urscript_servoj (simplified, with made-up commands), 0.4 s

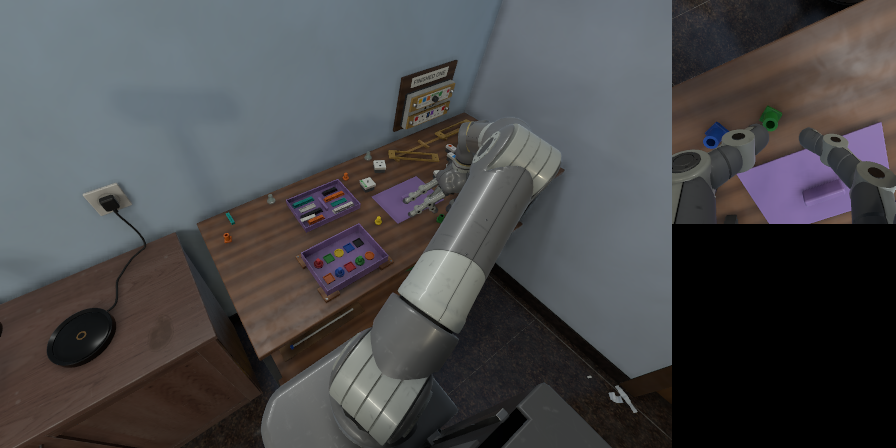R joints 74 59 24 68 -40 70 -133, 400 -591 80, 2 5 -100, 44 90 6, 28, tips 0 -27 176, 30 124 157, 0 25 179, -30 125 157. Torso joints 818. Base. Camera 5 113 843, 54 -36 -76, -55 -83 0
servoj([1.2995, 1.0251, 0.4225, 1.1866, -0.7021, 1.2209, -2.3222])
rq_move(207)
set_thumb([0.000, -0.027, 0.176])
set_index([0.030, 0.124, 0.157])
set_middle([0.000, 0.025, 0.179])
set_ring([-0.030, 0.125, 0.157])
set_torso([0.818])
set_base([0.000, 0.000, 0.0000])

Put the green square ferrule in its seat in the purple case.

servoj([1.2925, 1.0753, 0.4130, 1.1273, -0.7091, 1.2189, -2.3417])
set_middle([0.000, 0.025, 0.178])
set_base([0.000, 0.000, -0.0002])
